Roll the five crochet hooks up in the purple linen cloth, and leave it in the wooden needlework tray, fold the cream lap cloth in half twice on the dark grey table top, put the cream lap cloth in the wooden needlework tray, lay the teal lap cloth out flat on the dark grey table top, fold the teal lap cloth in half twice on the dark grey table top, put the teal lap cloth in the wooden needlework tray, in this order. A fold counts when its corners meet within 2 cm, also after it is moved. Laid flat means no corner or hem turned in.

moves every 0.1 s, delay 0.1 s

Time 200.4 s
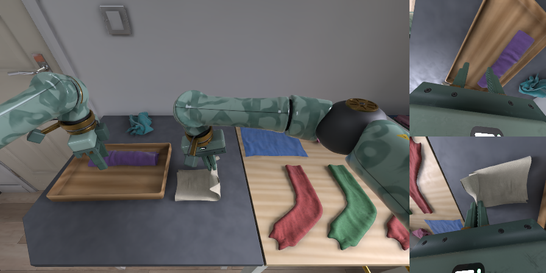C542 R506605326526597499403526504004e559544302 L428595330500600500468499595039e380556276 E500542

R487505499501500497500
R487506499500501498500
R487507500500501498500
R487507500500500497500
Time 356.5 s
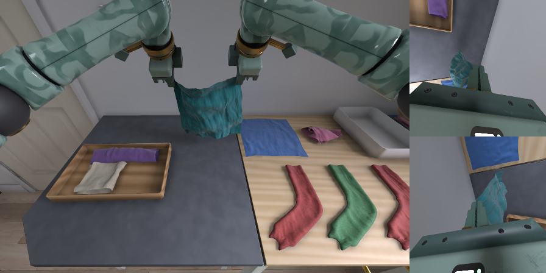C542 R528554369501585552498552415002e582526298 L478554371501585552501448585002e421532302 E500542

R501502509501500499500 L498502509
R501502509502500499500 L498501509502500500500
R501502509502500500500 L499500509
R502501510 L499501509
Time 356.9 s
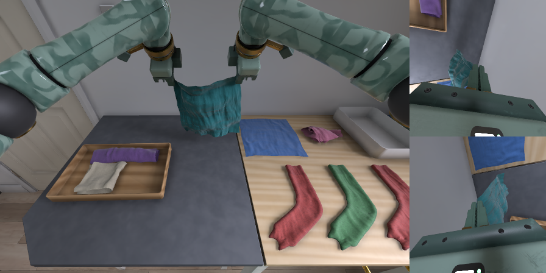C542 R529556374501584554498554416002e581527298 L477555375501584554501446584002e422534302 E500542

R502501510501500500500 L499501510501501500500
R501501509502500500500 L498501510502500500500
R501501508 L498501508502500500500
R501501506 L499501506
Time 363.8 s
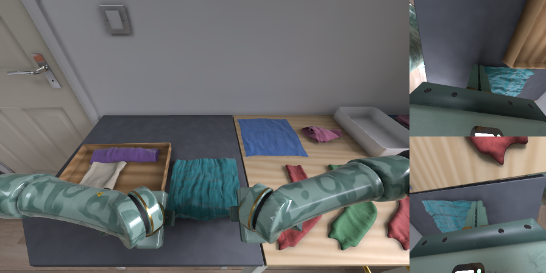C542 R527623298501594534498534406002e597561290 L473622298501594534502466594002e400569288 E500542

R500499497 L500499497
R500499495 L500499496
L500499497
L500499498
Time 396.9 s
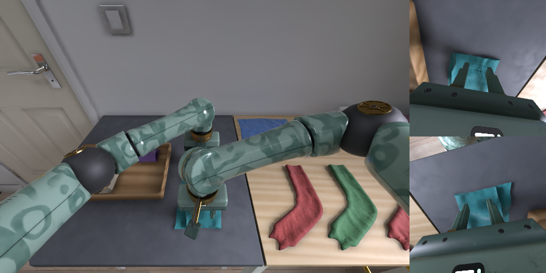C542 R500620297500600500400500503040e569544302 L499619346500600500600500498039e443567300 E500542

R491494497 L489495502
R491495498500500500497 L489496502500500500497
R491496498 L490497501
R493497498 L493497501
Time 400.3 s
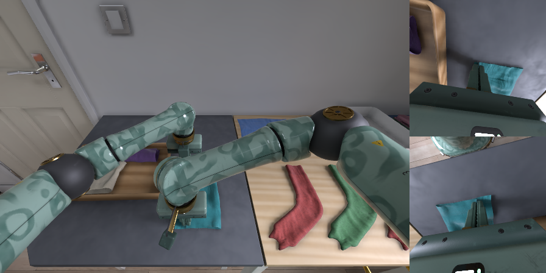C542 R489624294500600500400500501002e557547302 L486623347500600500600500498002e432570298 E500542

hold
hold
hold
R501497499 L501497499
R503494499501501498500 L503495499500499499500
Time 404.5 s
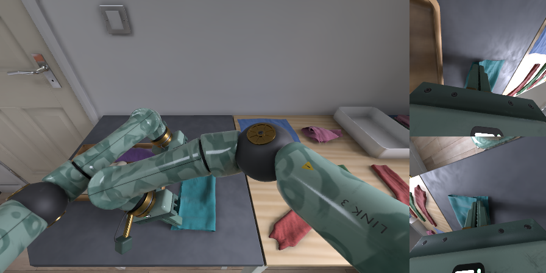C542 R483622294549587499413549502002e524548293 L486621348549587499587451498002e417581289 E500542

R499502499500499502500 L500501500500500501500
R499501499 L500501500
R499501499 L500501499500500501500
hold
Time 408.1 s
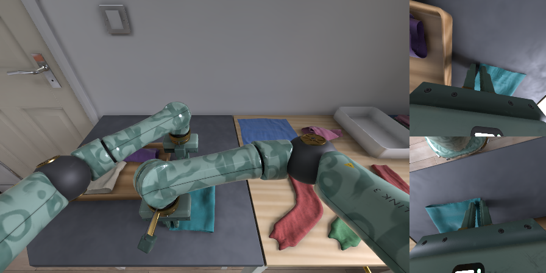C542 R479624293500600500400500502012e550561299 L483623348501600500600499498012e430571298 E500542

hold
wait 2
R500500499
R500501499 L500501500
R500502499 L500502500
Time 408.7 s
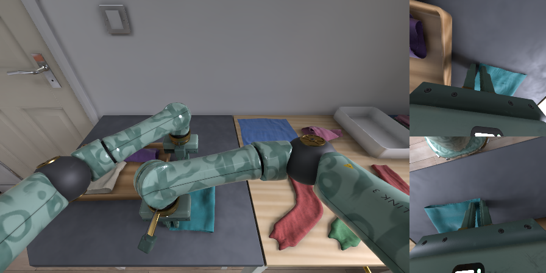C542 R479625293500600500400500502012e550561299 L483624349501600500600499498012e430571298 E500542

R500502500 L500502499
R500502500 L499502499
R500503500
L500502500500500501500
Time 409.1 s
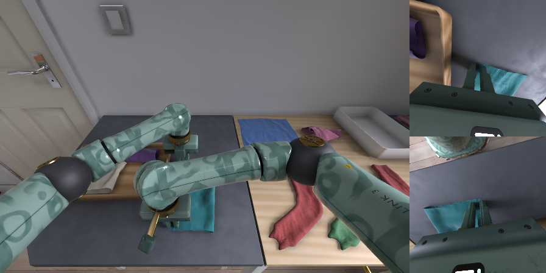C542 R479625293500600500400500502012e550561299 L483624349501600500600499498012e430572298 E500542

R500502500
hold
L499503499500500500500
hold
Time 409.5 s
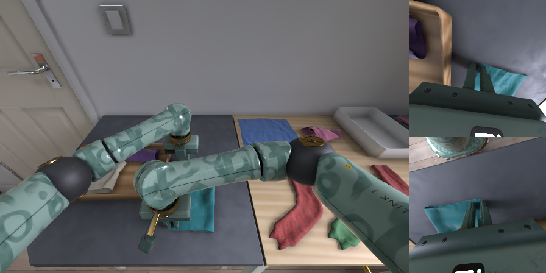C542 R479625293500600500400500502012e550561299 L483624349500600500600500498012e430571298 E500542

L500502499
hold
R500501500
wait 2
R500498500 L499499499
R501495500 L500496499
R501491500 L500492500
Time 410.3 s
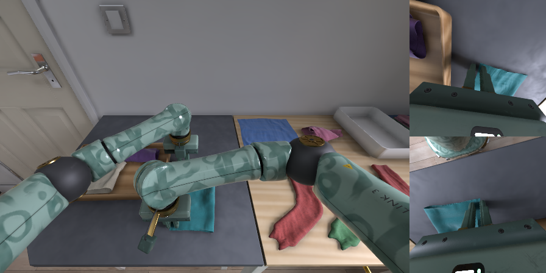C542 R479625293500600500400500502012e550561299 L483624348500600500600500498012e430571298 E500542

R502489499501500501519 L501488499500500500518
R503488500 L503488499
R505489502500500500522 L505489499499500500520
R507490502 L507490499
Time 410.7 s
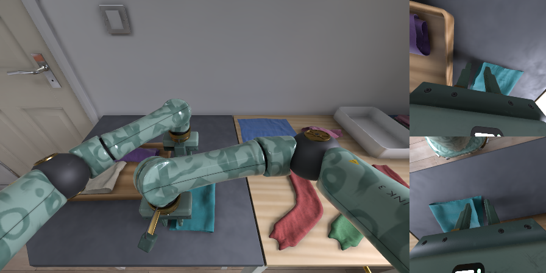C542 R480620293499600501400499502031e552558300 L483620348500600500600500498030e430569299 E500542

R507490502500500500509 L507491499500500500510
R506491502 L506492498
R505494501 L504494498
R503497500 L502496499
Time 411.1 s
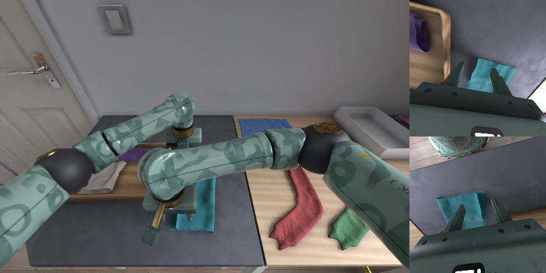C542 R483616294499600501400499502060e554555301 L486616348500600500600500498060e431567300 E500542

L501498500
hold
hold
R501501499500500500488 L501501499500500500488
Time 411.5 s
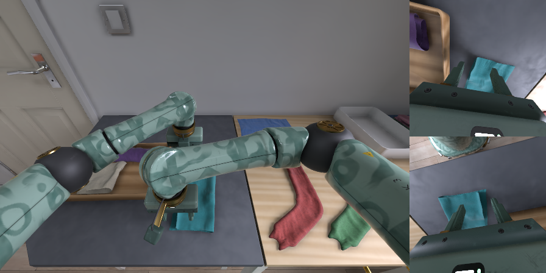C542 R483616295499600501400499502060e555554301 L487615348500600500600500498060e432567300 E500542

R502503499500500500463 L503503499500500500463
R504505499 L504505498
R505506498500500499477 L505505498500500501477
R504506498 L505506498
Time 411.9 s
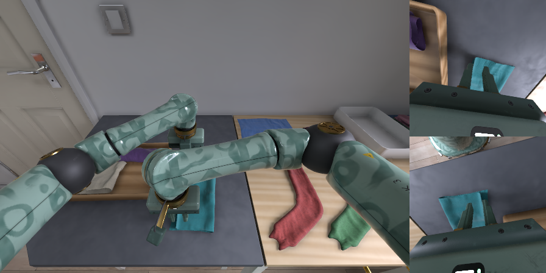C542 R485617294500600501400500502009e556555301 L488617347500600500600500498009e433567300 E500542

R503506498 L504506499
R502506499499500500500 L502505499
R500505499 L501505499
R499504499 L499504499
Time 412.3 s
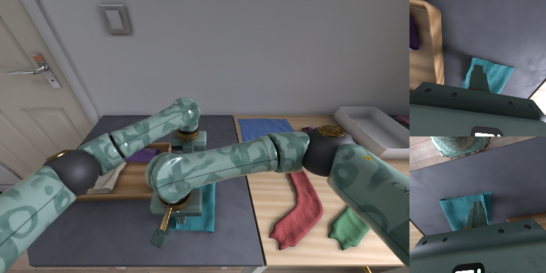C542 R486620294500600500400500502000e557556301 L489619347499600500600501498000e435568299 E500542

R498504499 L498503499
R498503500 L498502500
R498502500 L498502500
R498501499 L497501499
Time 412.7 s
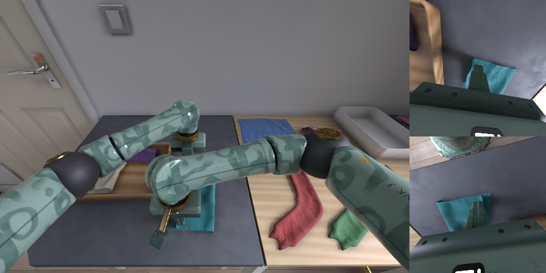C542 R485622294500600500400500502000e556558300 L489621347499600499600501498000e434569299 E500542

R497500499 L497500499
R497500499 L497500500
R497501500 L497501500
R497501500 L497501499
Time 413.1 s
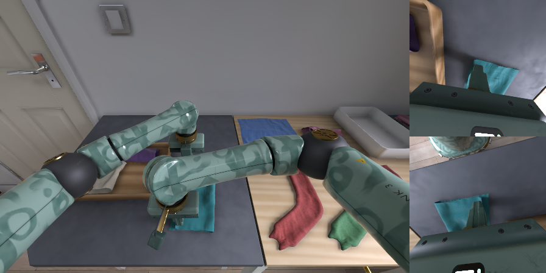C542 R484622294500600500400500502000e555558300 L487622347499600500600501498000e433570299 E500542

R497501499 L497500499
R498501499 L498501500
R498501500 L498502500
R498502500 L499502499
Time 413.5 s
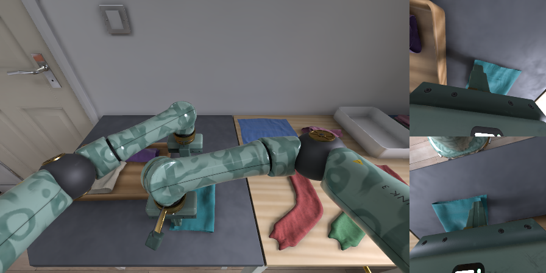C542 R483623294500600500400500502000e554559300 L486622347499600500600501498000e432570299 E500542

L499502499
R499502499 L499502499
R499502500 L499502499
R499502500 L499501500
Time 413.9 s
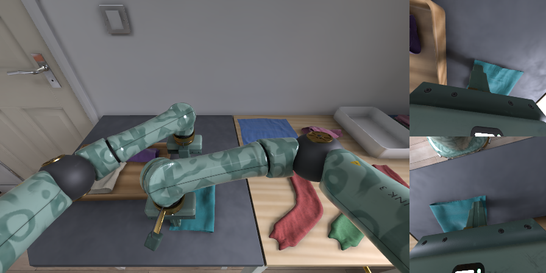C542 R482624294500600500400500502000e553559300 L486623347499600500600501498000e432571298 E500542

L499501500
hold
R500500499
hold
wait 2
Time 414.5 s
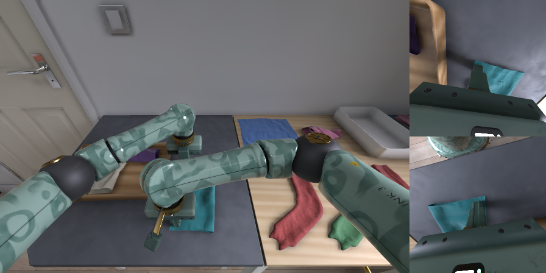C542 R482625294500600500400500502000e553560300 L485624347499600500600501498000e432571298 E500542

R500502500 L500502499
R500504500 L500504499
R500505500 L500506499
R500506500 L500507500500500500500
hold
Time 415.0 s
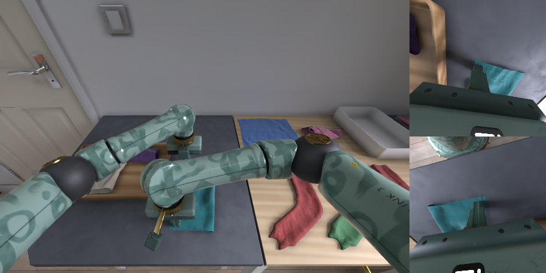C542 R482625294500600500400500502000e553560300 L485624348499600500600501498000e432572298 E500542

hold
L499506499
hold
R500505500
hold
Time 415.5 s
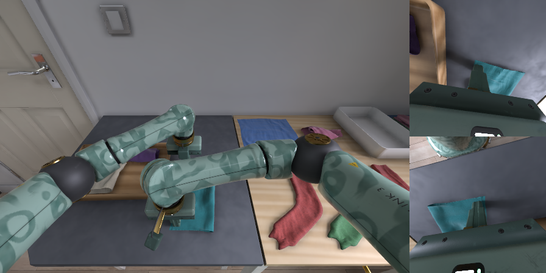C542 R482625294500600500400500502000e552560300 L485624348500600500600500498000e432572298 E500542

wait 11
R500506500
hold
R500505500
hold
hold
R500506500
hold
R500505500
hold
L500507499
R500506500
hold
L499506499
R500505500
hold
hold
R500506500
hold
L500507499
R500505500
hold
R500506500
L499506499
hold
R500505500
hold
L500507499
R500506500
hold
L499506499
hold
hold
R500505500 L500507499
hold
hold
R500506500
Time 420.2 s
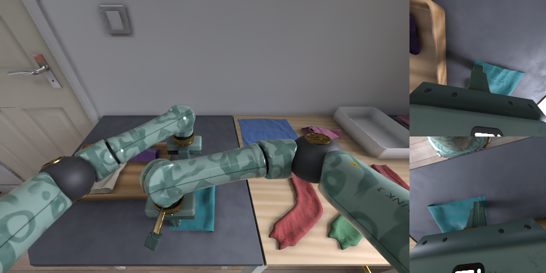C542 R482625294500600500400500502000e552560300 L485624348500600500600500498000e432572298 E500542

L499506499
hold
hold
R500505500
L500507499
hold
R500506500
hold
L499506499
hold
hold
R500505500 L500507499
hold
hold
R500506500
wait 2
R500503500 L499504499
R500500500 L499501499
R500496499 L499497500
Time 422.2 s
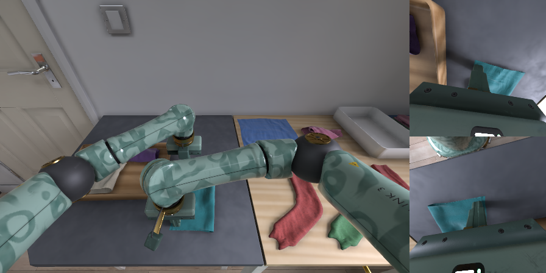C542 R482625294500600500400500502000e552560300 L485624347500600500600500498000e432571298 E500542

R500491499501500501519 L499492500500500499519
R501489500 L501489499
R502489500500500500540 L502489499500500500540
R503489501500500500527 L502490501500499500527
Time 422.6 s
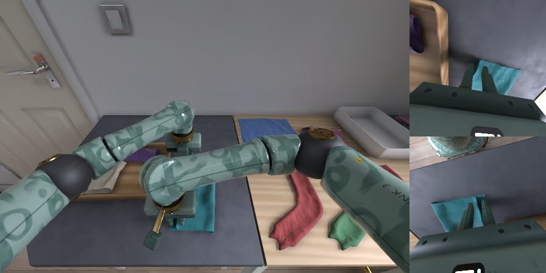C542 R482621294500600500400500502033e553558300 L485621347501600500600499498033e431570298 E500542

R503490501500500500520 L503490501500500500520
R502491501 L503492501
R502494500 L502494500
R501497500
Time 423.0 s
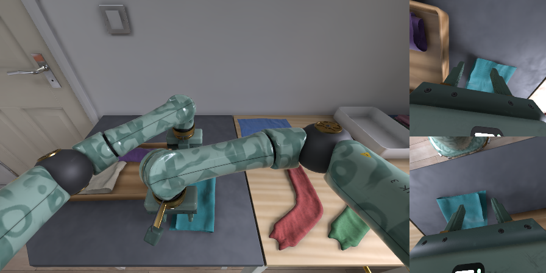C542 R483617295500600500400500502060e554554301 L486617348500600500600500498060e432568299 E500542

L500499500
hold
hold
R499502498500500500485 L500502499500500500483
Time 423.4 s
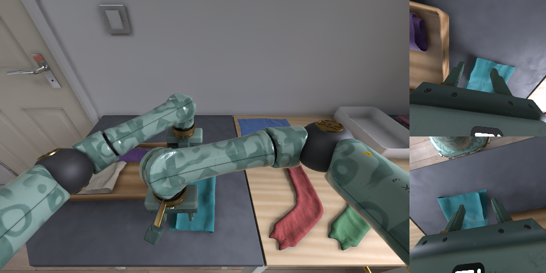C542 R483617295500600500400500502060e555554301 L487616348500600500600500498060e432567300 E500542

R499504497500500500465 L499504500500499500465
R498506497 L499506500
R498508497 L500507500
R499508497 L500508499
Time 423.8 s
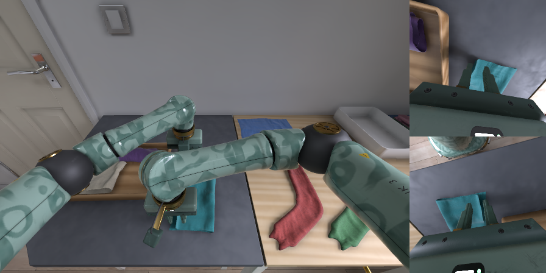C542 R483619294500600500400500502025e554555301 L486618348500600500600500499025e432568299 E500542

R500507498 L500507499
R500507499 L500506500
R500506500 L500505500
R500505500 L500504499
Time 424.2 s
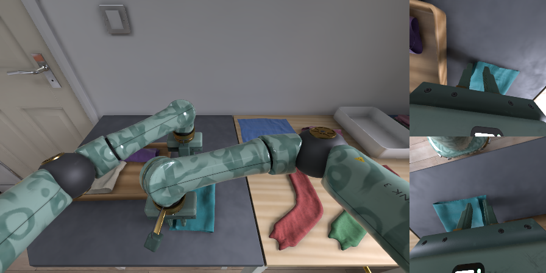C542 R482622293500600500400500502025e554557300 L486621348500600500600500499025e432570299 E500542

R500504500 L500503499
hold
L500501500
hold
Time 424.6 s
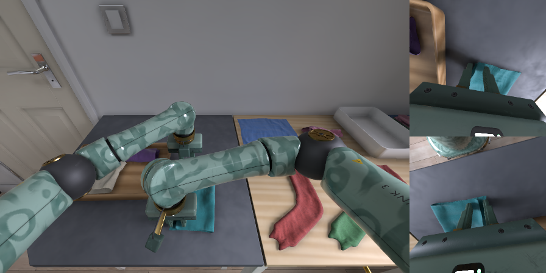C542 R482623293500600500400500502025e554558300 L486623348500600500600500499025e432570298 E500542

hold
R500500499500500499493 L500499499500500501493
hold
R500500499500500500500
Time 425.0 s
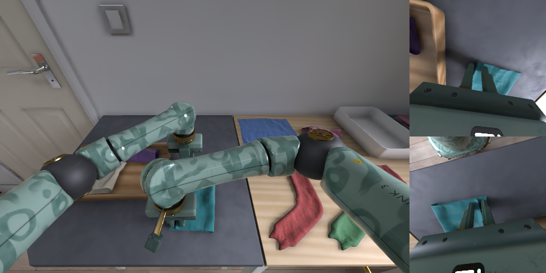C542 R482624293500600500400500502018e553558300 L486623348500600500600500499018e433570298 E500542

hold
hold
R500499500500500500482 L500500500500500500482
hold
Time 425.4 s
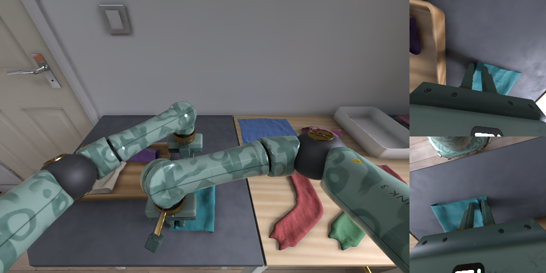C542 R482624293500600500400500502005e553558300 L486623348499600500600501499005e433570299 E500542

hold
L500499499
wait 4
R502495499 L502495500501501499500
R504490499500500499500 L504489500501501498500
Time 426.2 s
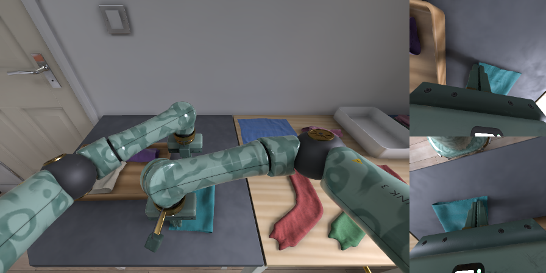C542 R482623293500600500400500502002e553558300 L486623348499600500600501499002e433570298 E500542

R506485499 L506484499502500498500
R508482499500500498500 L507481499502500497500
R510480499e507487502 L509480500502500497500
R511480500 L511480500502500498500
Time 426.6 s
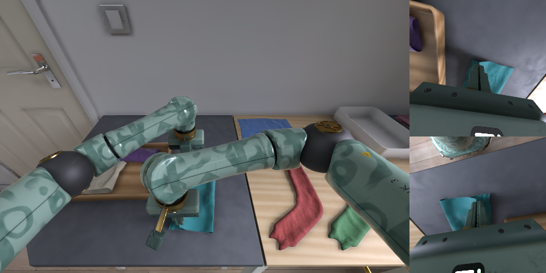C542 R485618293502600500400502502002e555553301 L488617348503600502600497498002e432568299 E500542

R512481500500500499500 L512480499502500498500
R513482499500500498500 L513481499502500498500
R513483499 L514482499502500498500
R515485499500500498500 L515484500502500498500
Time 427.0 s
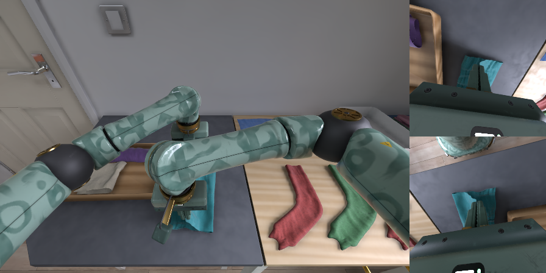C542 R490610293503600500400503502002e559547302 L493609348506600505600494498002e433565301 E500542

R518487500 L517487500502500498500
R519490500 L520489499
R520491500499500499500 L521490500502500499500
R521492499 L521492500502500498500
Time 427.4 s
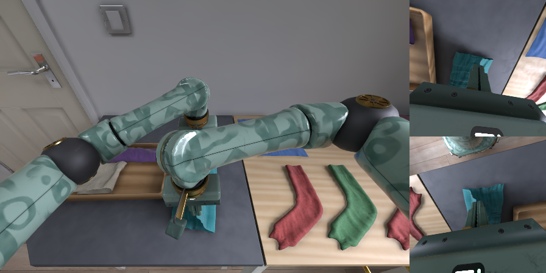C542 R497604293505600500400505502002e566542302 L501603348508599508600492498002e438562302 E500542

R521493499500500498500e519496498 L521493499502500498500
R521495499 L521493499502500499500
R521498500 L521496500502500499500
R521501500500500499500 L522500500502500498500
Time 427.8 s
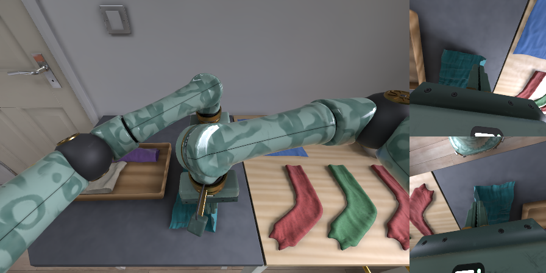C542 R506602293506600500400506502002e574540301 L510600348510599510599490497002e445560302 E500542

R521504500500500498500 L521504500502500498500
R521506500 L521506500502500498500
R521507499 L521506499
R520508500500500499500 L521507499502500498500
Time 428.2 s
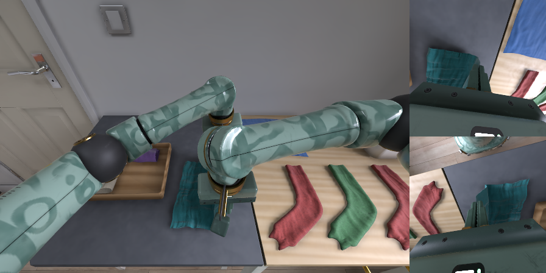C542 R515603293508600500400508502002e582540299 L519601348513598513599488497002e452560301 E500542

R519510500500500498500 L520509499502500498500
R518512499e515511494 L518511500502500498500
R516514500500500498500e514513495 L517513500502500498500
R514516500e512514495 L515515499502500498500
